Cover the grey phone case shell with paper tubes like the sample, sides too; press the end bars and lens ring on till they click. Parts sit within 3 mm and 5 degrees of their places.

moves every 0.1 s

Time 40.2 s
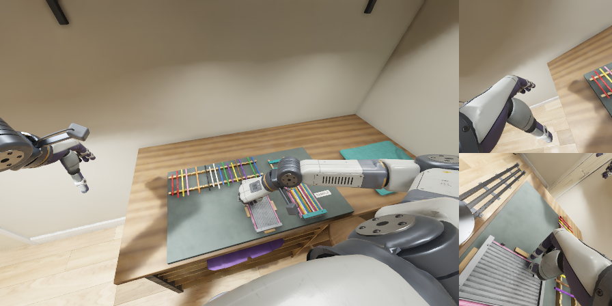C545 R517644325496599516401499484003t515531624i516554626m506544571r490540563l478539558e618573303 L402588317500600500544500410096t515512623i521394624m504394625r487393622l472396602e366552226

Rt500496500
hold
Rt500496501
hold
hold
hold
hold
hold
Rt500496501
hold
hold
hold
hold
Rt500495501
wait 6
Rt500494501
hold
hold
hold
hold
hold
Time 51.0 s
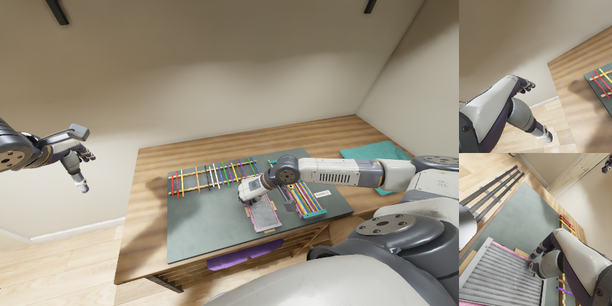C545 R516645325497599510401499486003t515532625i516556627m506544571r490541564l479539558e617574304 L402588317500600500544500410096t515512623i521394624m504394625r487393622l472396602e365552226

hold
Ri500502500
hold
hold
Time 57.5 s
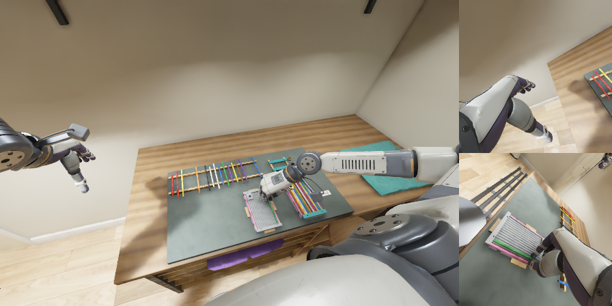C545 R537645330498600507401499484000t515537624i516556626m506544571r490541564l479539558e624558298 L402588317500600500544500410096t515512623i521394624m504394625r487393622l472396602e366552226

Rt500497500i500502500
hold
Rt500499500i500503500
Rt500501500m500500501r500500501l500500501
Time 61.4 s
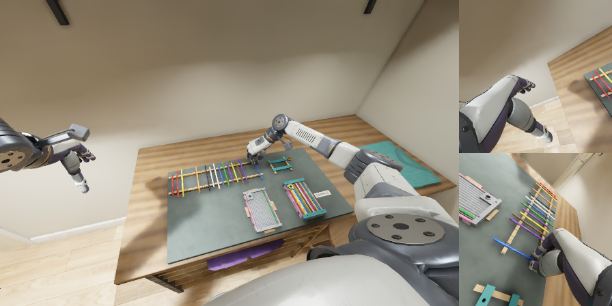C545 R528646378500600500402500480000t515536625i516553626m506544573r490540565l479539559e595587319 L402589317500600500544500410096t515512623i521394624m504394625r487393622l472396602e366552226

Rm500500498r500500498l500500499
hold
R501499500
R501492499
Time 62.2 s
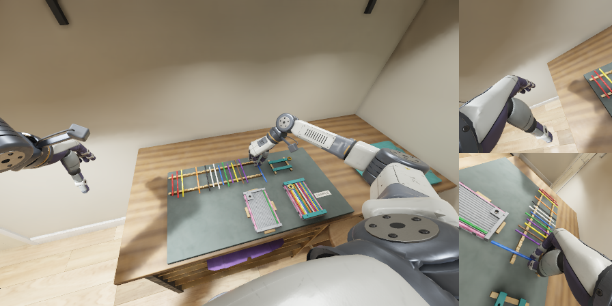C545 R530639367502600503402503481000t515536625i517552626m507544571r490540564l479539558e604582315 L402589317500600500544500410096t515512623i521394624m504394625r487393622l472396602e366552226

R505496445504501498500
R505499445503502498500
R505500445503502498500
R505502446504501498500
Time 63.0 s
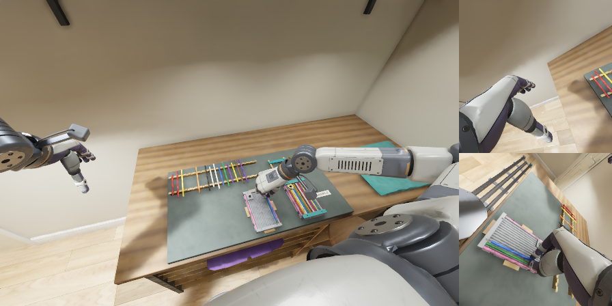C545 R534641331507599512402509485000t515536625i517552626m507544571r490540564l479539558e623561300 L402589317500600500544500410096t515512623i521394624m504394625r487393622l472396602e365552227

hold
hold
R500499500500500499500
hold
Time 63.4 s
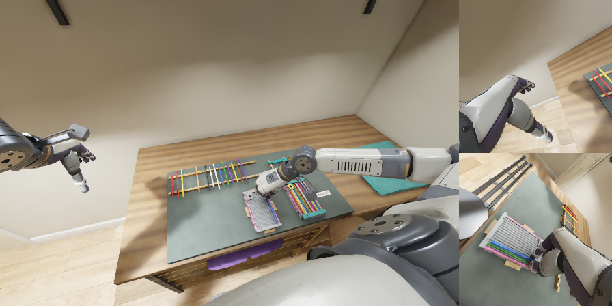C545 R534642331507599512402509485000t515536625i517552626m507544571r490540564l479539558e623561300 L402589317500600500544500410096t515512623i521394624m504394625r487393622l472396602e365552226

hold
R499501501499501500500
R499501500498501500500
R499502500498501500500
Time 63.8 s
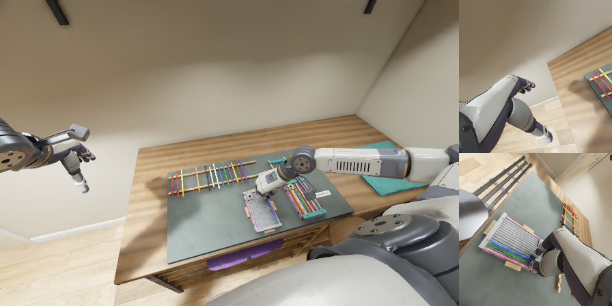C545 R534642331508599510402509485000t515536625i517552626m507544571r490540564l479539558e622562300 L402589317500600500544500410096t515512623i521394624m504394625r487393622l472396602e365552226

R500503500
R500505500
R501506499
R501505498501501500500
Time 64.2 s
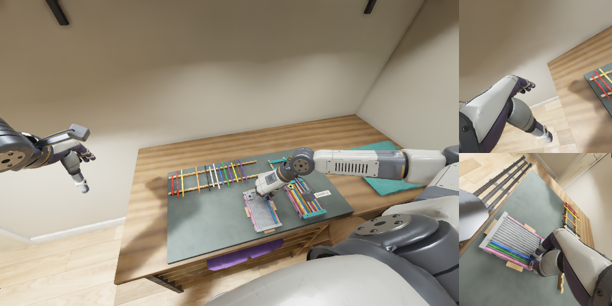C545 R534644330508599510401509486000t515536625i517552626m507544571r490540564l479539558e622563300 L402589317500600500544500410096t515512623i521394624m504394625r487393622l472396602e365552226

R502502497t501504499
Rt500501500
Rt500499500i500501500
R500500499t500497500i499504501
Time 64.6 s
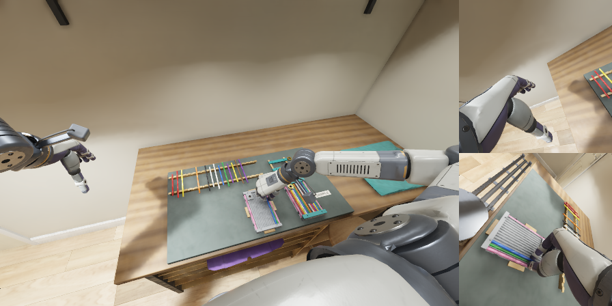C545 R535645330508599510401510487000t514533626i517551625m507544571r490540564l479539558e622562300 L402589317500600500544500410096t515512623i521394624m504394625r487393622l472396602e365552226

Rt500496499i499507501
Ri499511501m500500501r500500501l500500501
Rt500500499i499508500m500500502r500500502
Rt500504499i499505499l500500502
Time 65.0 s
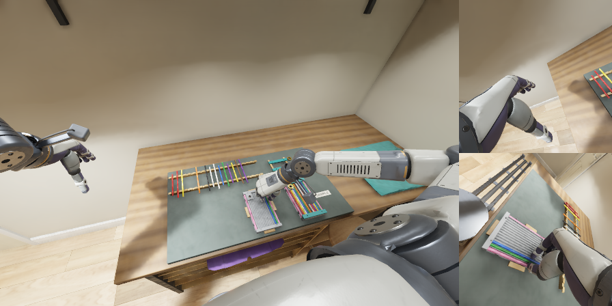C545 R535644330508599510401509487004t514531625i516557627m507544573r490540565l478539558e622562300 L402589317500600500544500410096t515512623i521394624m504394625r487393622l472396602e365552226

Rm500500502
Ri500501499
hold
hold
R498492501
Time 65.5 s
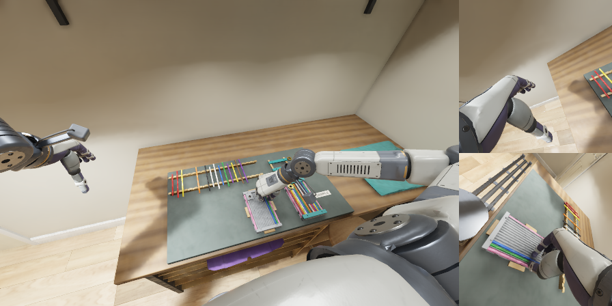C545 R535645330508599510401510487001t515535624i516559625m507544574r490540566l478539560e622562299 L402589317500600500544500410096t515512623i521394624m504394625r487393622l472396602e365552226

R493485502
R478484507500500501500
R462488512499499501500e482534519
R453494515498499501500
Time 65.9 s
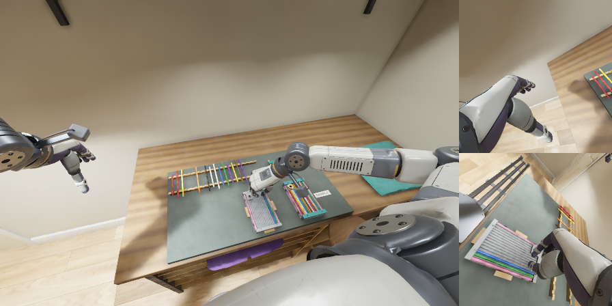C545 R526639332507599510401508486001t515535624i516559625m507544574r490540566l478539560e619568303 L402588317500600500544500410096t515512623i521394624m504394625r487393622l472396602e365552227

R450498517498499501500
R449500516498499501500
R450500515498499502500
R449500515
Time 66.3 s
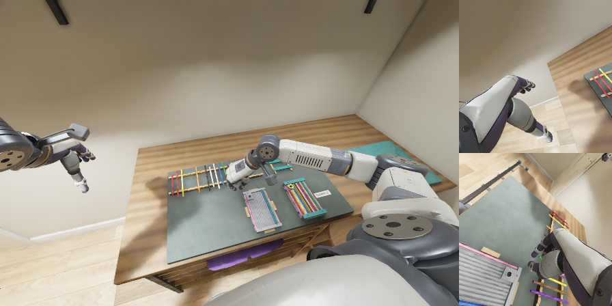C545 R504638338505600506401506484001t515535624i516559625m507544574r490540566l478539560e602586314 L402588317500600500544500410096t515512623i521394624m504394625r487393622l472396602e365552226

R450500516499499501500
R449500516499499501500
R449500517498499502500
R450499516498499502500
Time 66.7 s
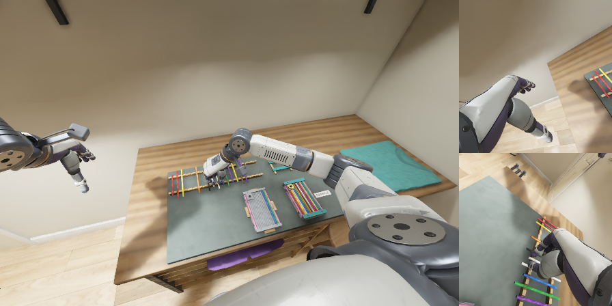C545 R483638345504600504402504483001t515535624i516559625m507544574r490540566l478539560e581595323 L402588317500600500544500410096t515512623i521394624m504394625r487393622l472396602e366552226

R450500516499499502500
R450500515499499502500
R450500516499499502500
R451501516499499502500
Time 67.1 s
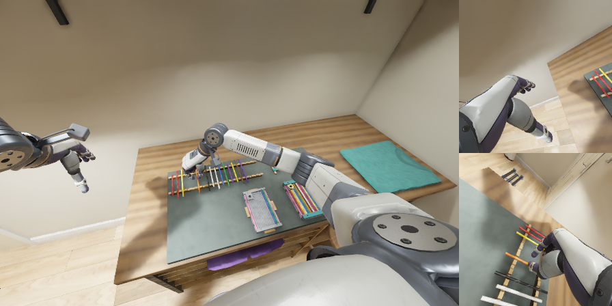C545 R461638351501600501402501481001t515535624i516559625m507544574r490540566l478539560e559597328 L402588317500600500544500410096t515512623i521394624m504394625r487393622l472396602e365552226

R455504514499499501500
R469508510
R483511505500500501500
R494509502
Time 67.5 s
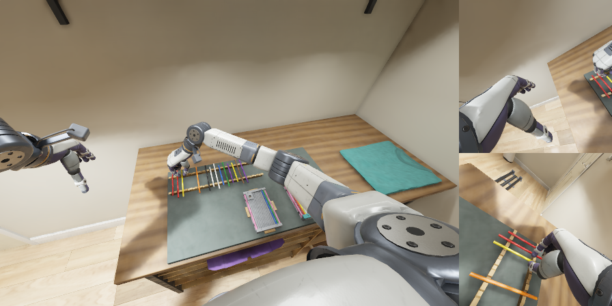C545 R447641355501600500402500480001t515535624i516559625m507544574r490540566l478539560e544597328 L402588317500600500544500410096t515512623i521394624m504394625r487393622l472396602e366552226

hold
hold
hold
R500505500
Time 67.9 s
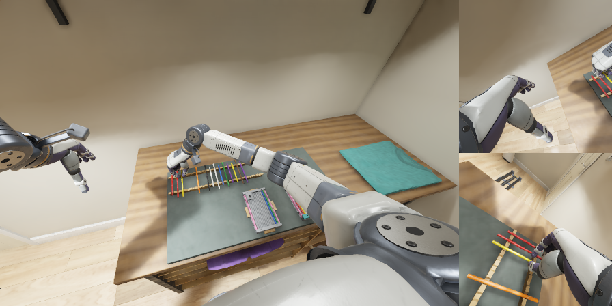C545 R446642355500600500402500480001t515535624i516559625m507544574r490540566l478539560e543597328 L402588317500600500544500410096t515512623i521394624m504394625r487393622l472396602e365552226

R501510501
R501510501
R500507501
R499504500500499500500
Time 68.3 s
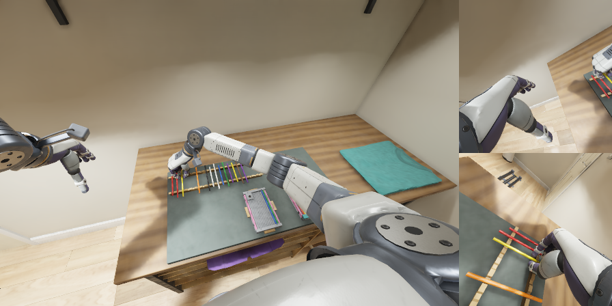C545 R447646356500600500402500480001t515535624i516558625m507544574r490540566l478539560e543598327 L402588317500600500544500410096t515512623i521394624m504394625r487393622l472396602e365552226

hold
hold
hold
Rt500504500i500498501
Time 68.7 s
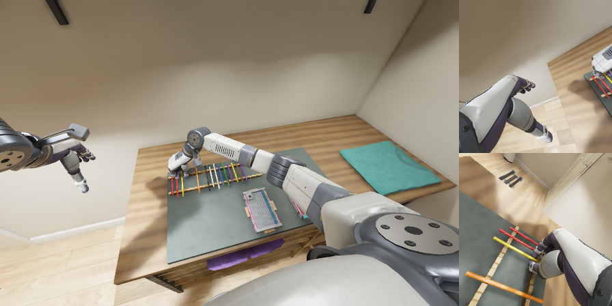C545 R447646356500600500402500479001t515535624i516557625m507544574r490540566l478539560e542598327 L402588317500600500544500410096t515512623i521394624m504394625r487393622l472396602e365552226

hold
Ri500497500
Ri501494499
Ri501497499m500500499
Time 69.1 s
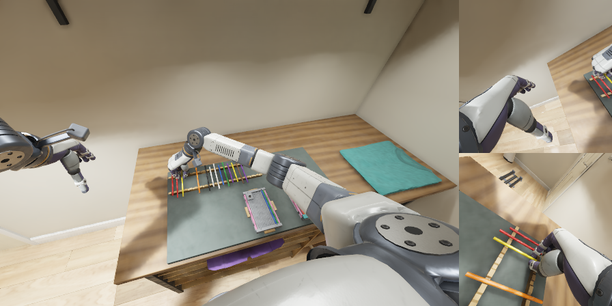C545 R446646356500600500402500479000t515537624i516555626m507544574r490540566l478539560e542598327 L402588317500600500544500410096t515512623i521394624m504394625r487393622l472396602e365552226

Rt501502499m500500498r500500499l501500499
Rt501502499i500499499r500500498l501500498
hold
Rm500500499
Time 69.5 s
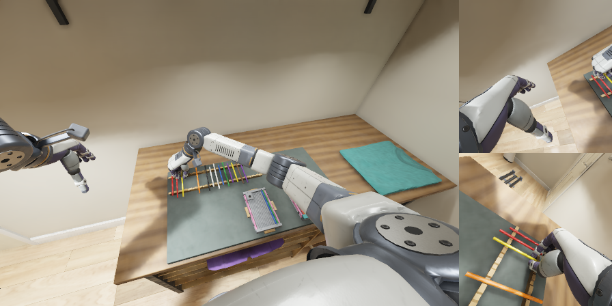C545 R446646356500600500402500479000t515537624i516555625m507544572r490540564l479539558e542598327 L402588317500600500544500410096t515512623i521394624m504394625r487393622l472396602e365552226

hold
hold
R501492500
R504484498
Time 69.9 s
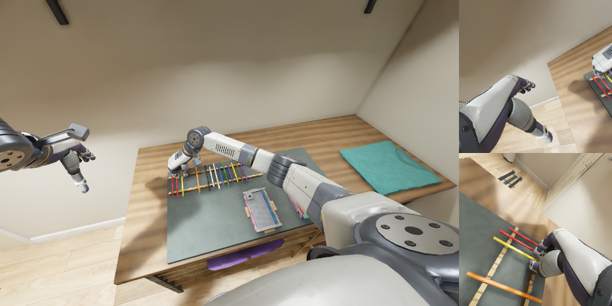C545 R447644355500600500402500479000t515537624i516555625m507544572r490540564l479539558e543598327 L402588317500600500544500410096t515512623i521394624m504394625r487393622l472396602e366552226

R518480494501501500500e524493505
R535483489502501499500
R546490486502501499500
R549497484502500499500
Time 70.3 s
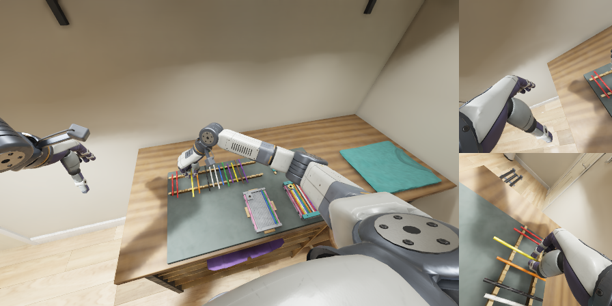C545 R462638351501600503402501481000t515537624i516555625m507544572r490540564l479539558e557597328 L402589317500600500544500410096t515512623i521394624m504394625r487393622l472396602e365552226

R550500484502500498500
R550501484502501498500
R550501484
R550500485501501499500
